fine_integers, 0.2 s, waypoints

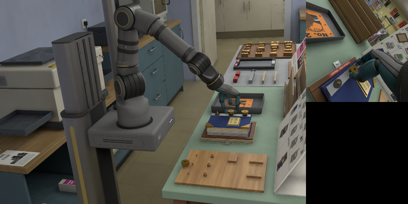R 448 -6 70, -1 0 -100, 96 29 -1, 10, tips 12 24 104, 13 55 105, 5 37 53. Base. Camera 635 -1274 588, -34 88 -34, 94 32 -10
44806,-603,7033,-18653,-25137,96,983,1233,2393,10385,1312,5532,10532,525,3741,5310,0,0,0

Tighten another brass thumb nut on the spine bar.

44852,-514,7130,-24639,-19423,-29,0,1442,3588,10101,1468,4218,10167,523,3736,5304,-1,7,-2
